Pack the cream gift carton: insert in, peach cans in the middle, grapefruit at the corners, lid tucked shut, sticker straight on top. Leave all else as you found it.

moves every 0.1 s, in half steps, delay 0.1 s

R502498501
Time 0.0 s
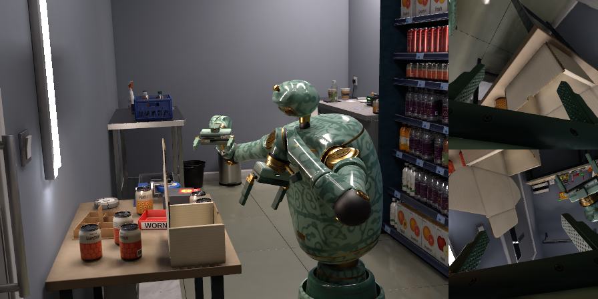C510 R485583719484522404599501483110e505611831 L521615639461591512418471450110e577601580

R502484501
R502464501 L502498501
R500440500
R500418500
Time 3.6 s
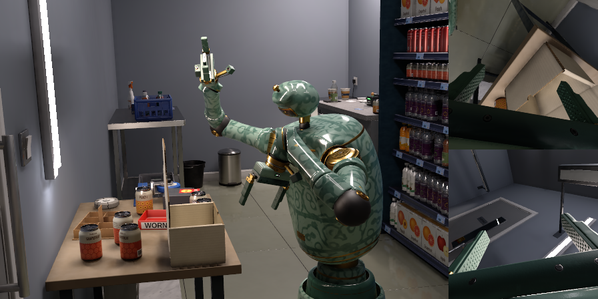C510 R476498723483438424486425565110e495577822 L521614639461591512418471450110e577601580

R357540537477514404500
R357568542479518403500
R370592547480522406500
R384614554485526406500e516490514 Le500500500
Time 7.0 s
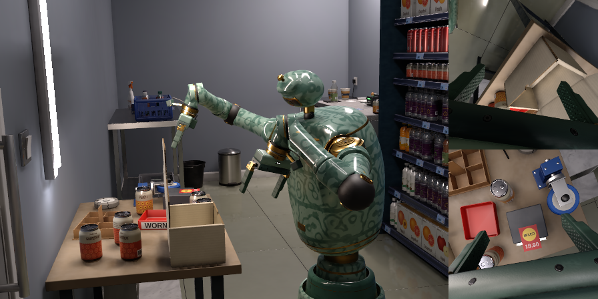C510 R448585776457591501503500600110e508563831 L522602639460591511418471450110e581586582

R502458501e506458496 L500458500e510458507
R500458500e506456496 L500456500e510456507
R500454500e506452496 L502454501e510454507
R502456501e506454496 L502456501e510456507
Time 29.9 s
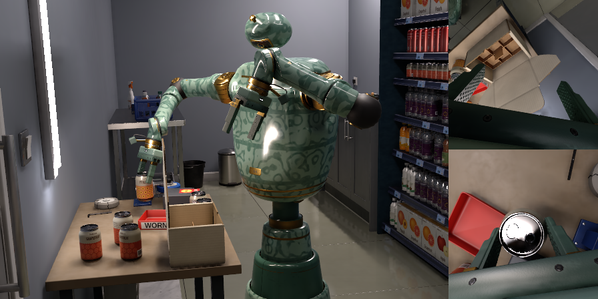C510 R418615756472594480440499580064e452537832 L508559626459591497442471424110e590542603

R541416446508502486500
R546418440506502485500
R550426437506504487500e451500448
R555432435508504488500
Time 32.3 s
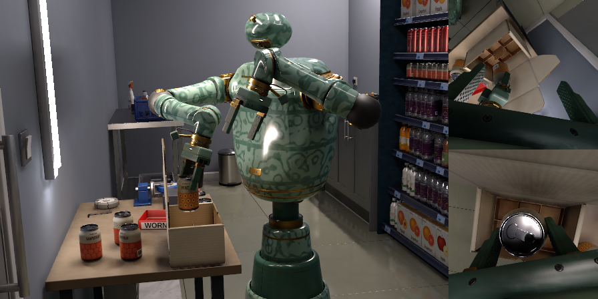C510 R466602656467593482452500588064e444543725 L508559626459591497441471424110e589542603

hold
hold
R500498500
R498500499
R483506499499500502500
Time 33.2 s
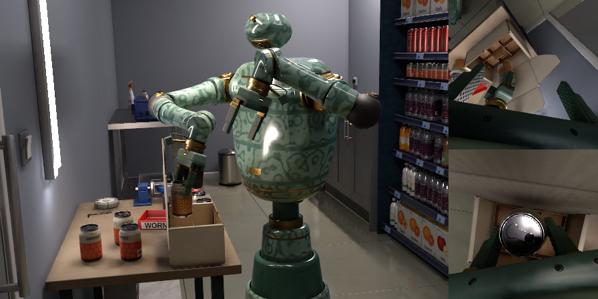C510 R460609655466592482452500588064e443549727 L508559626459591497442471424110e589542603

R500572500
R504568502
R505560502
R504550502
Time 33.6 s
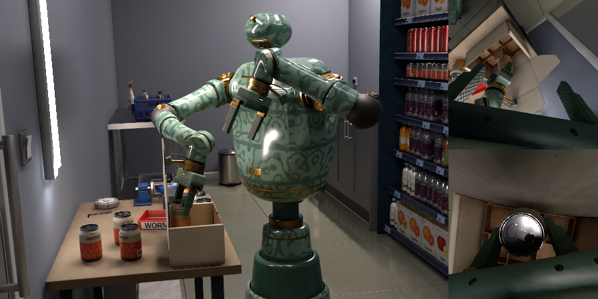C510 R459626655466592482452500588064e446559727 L508559626459591497442471424110e589542603

R504542502
R502528501
R501518503
R501506503
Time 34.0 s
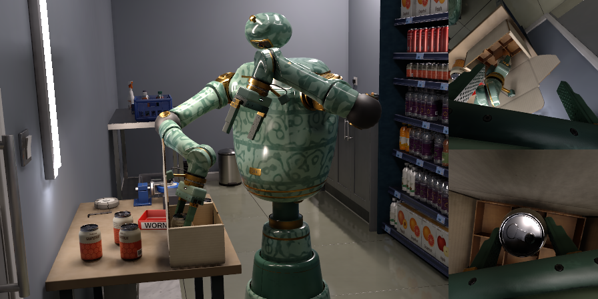C510 R459633655466592482452500587064e448563727 L508559626459591497442471424110e589542603

hold
R502500501
hold
R502498501
hold
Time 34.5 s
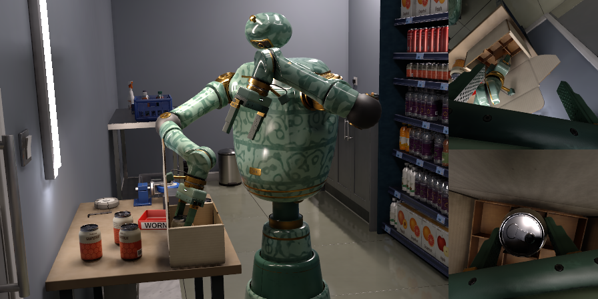C510 R460634655466592482452500587064e448563727 L508559626459591497441471424110e589542603

hold
hold
R499498502500500500510
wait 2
R500500500
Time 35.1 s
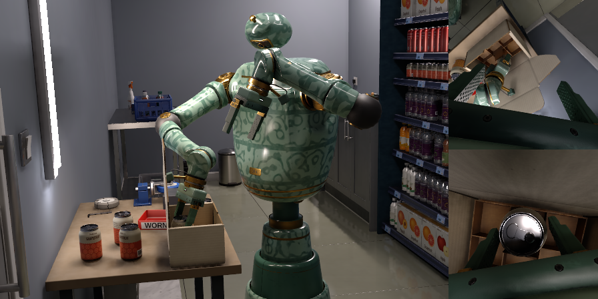C510 R459634655466592482452500587074e448563727 L508559626459591497442471424110e589542603

R500498500
R502480501
R502456501500500500504
R508430501
R517412505498500499503
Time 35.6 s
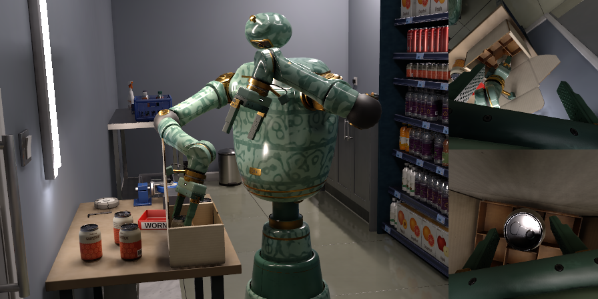C510 R460625655466592481451500587078e446558727 L508559626459591497441471424110e589542603

R524418526499502493500
R526436555498506484500
R518462582502506481500
R507482602503506484500
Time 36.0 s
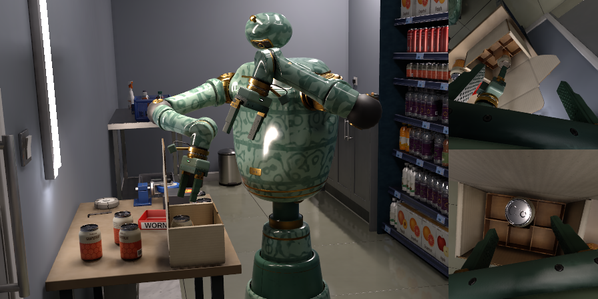C510 R465611666474595481454505589080e438550735 L508559626459591497442471424110e590542603

R500494609506506487500
R494496613508506488500
R486498614509508489500
R482498615509508491500
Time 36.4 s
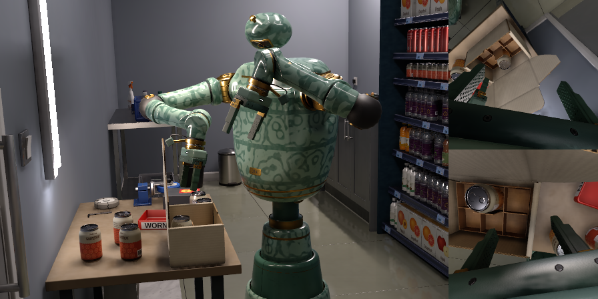C510 R464610689482597486458506591080e430548754 L508559626459591497442471424110e590542603

R476498609508508492500
R469496609508508492500
R457494606507508494500
R446494596507510494500
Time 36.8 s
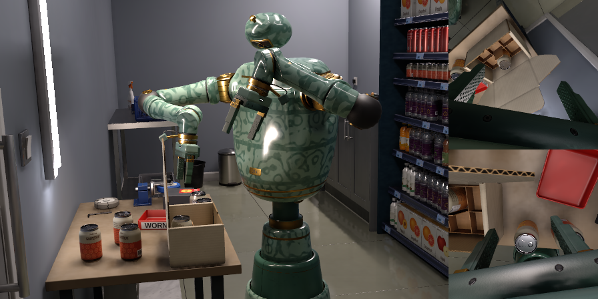C510 R457609712486599490464504593080e427545778 L508559626459591497441471424110e590542603

R431492586506514496500
R420490572504516500500
R407488546503518503500
R395488524502522505500
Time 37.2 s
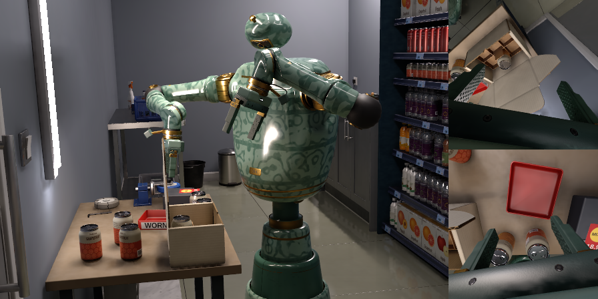C510 R440606728486599494475502597080e431541800 L508559626459591497442471424110e590542603

R394490492501522507500
R396494467500522511500
R404498444500524515500
R413500431498524519500
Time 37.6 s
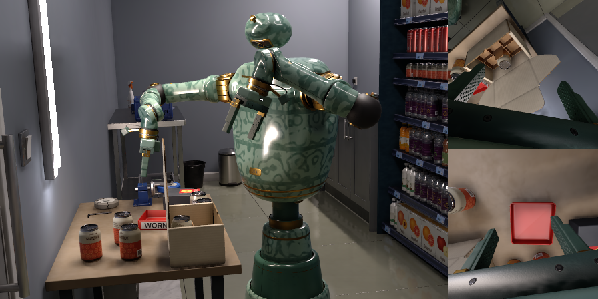C510 R417605722479598498492501600080e429541795 L508559626459591497442471424110e589542603

R427504422500522520500
R440510419501522522500
R455512430502520521500
R471510448502514516500
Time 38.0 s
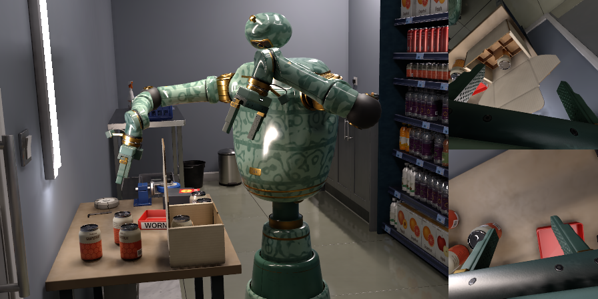C510 R404607706466594504508499600080e426543775 L508559626459591497442471424110e589542603

R488506468500508511500
R499502488
hold
hold
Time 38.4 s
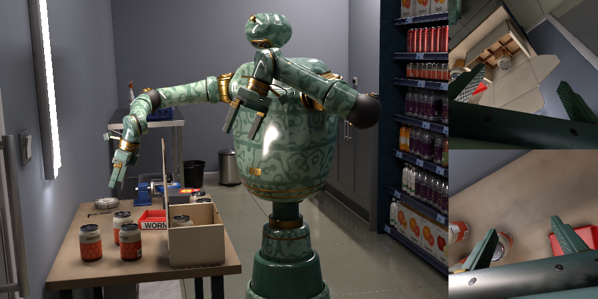C510 R402608702462592505512500599080e427544770 L508559626459591497442471424110e589542603

hold
L500500500
L499502502503496499500
L496506505504490500500
L490512507507484499500
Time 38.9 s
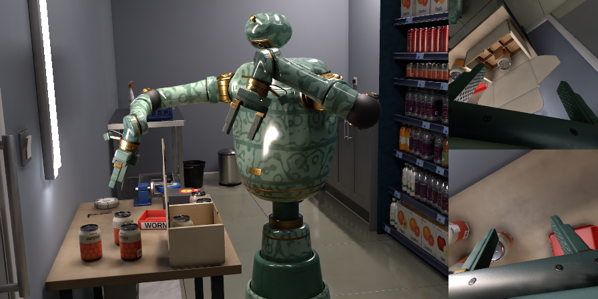C510 R402608702462592505512500599080e427544770 L508560626459591497444472422110e589542603

L488516508512480499500
L484520511513474499500e480516500
L483526514514470498500e476520500
L480530515516466498500e475518502
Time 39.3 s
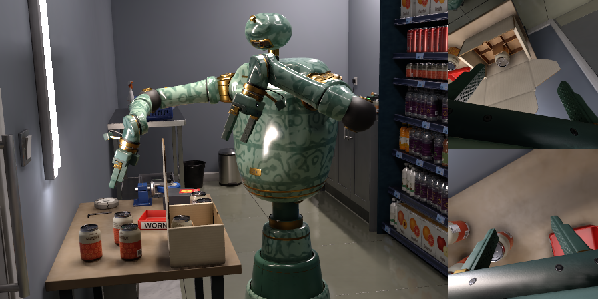C510 R402608702462592505512500599080e427544770 L504564628461592498460481410110e585545603

L478532519519460497500e471518502
L476536524521454496500e466520502
L473538525523450497500e464522506
L474542530523448497500e464526508
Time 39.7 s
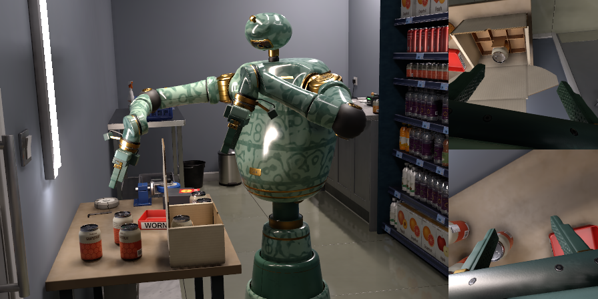C510 R402608702462592505512500599080e427544770 L499572633464593500493497400110e578549603

L473548536524444495500e461528509
L473548541526440496500e460530511
L474548543526438496500e461532513
L474550548527436494500e459532514
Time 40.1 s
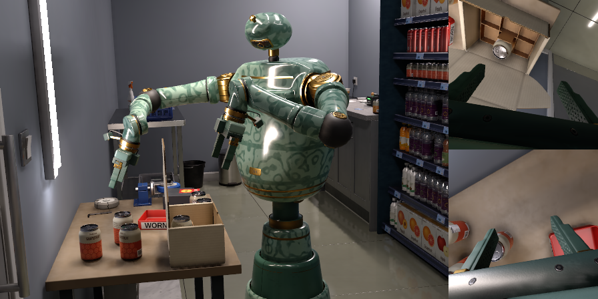C510 R402608702462592505512500599080e427544770 L493583641467594502537515408110e569556606

L475552552527432494500e457534518
L476552555527432494500e460536522
L479548558526432496500e463536525
L481548562526430496500e462536527
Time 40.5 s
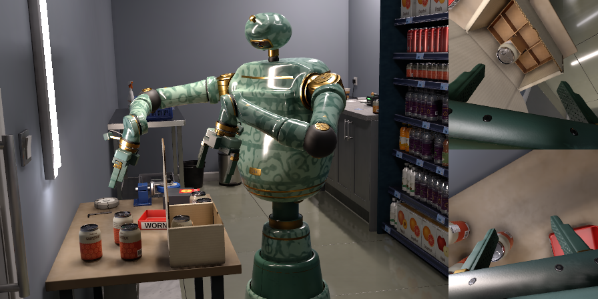C510 R402608702462592505512500599080e427544770 L487595653469595504577528443110e560563610

L484548565526432496500e463536529
L485546568526432496500e462536531
L488540567524432495500e466534533
L492538568524434495500
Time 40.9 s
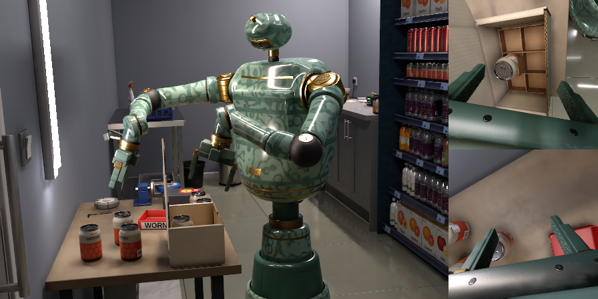C510 R402608702462592505512500599080e427544770 L483606669470595506595530501110e551571617

L493534569526438496500
L495532570526440496500
L497528566523442497500
L498526565521444496500
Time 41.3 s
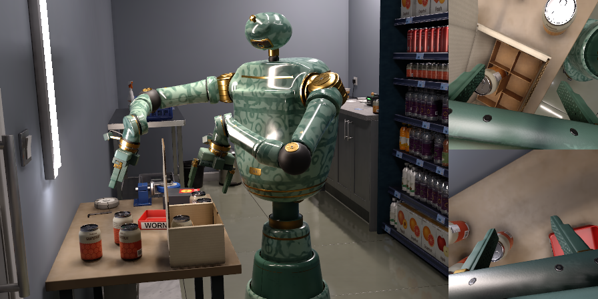C510 R402608702462592505512500599080e427544770 L482612683469595509587524543110e545578625

L499520561521448496500
L501516557521452498500e482520531
L502514554521456498500e483516528
L502512549519462497500e486514527
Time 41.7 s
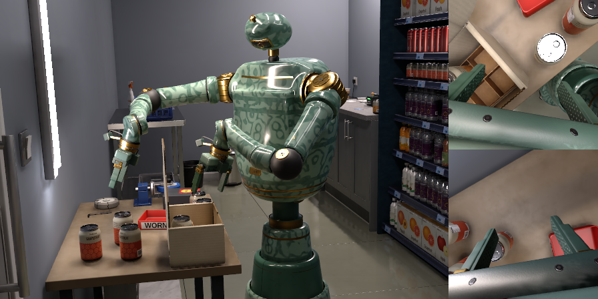C510 R402608702462592505512500599080e427544770 L482617695467594512565513575110e541582632

L502510545516466498500e487514525
L503508538513470499500e490512522
L503506532512476499500e492510518
L503502528510482498500e494508515
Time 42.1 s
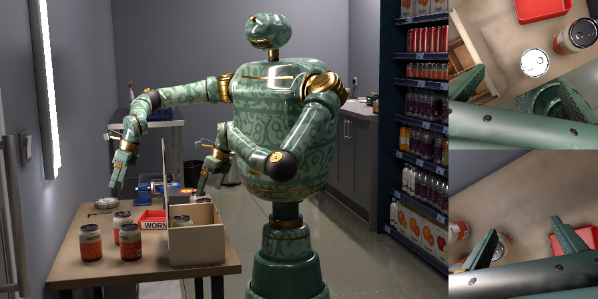C510 R402608702462592505512500599080e427544770 L482619704466593514546504589110e538585637

L501502518507486499500e497506512
L501500512504490500500e499502506
L501500507e499502502
hold
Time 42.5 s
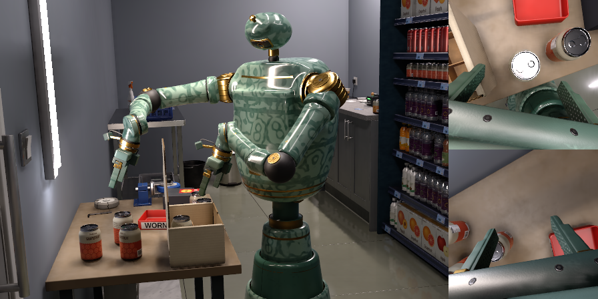C510 R402608702462592505512500599080e427544770 L482619707465593514539500592110e538586639

hold
hold
L495522502500500500491
L488546508502500501479
L483560510
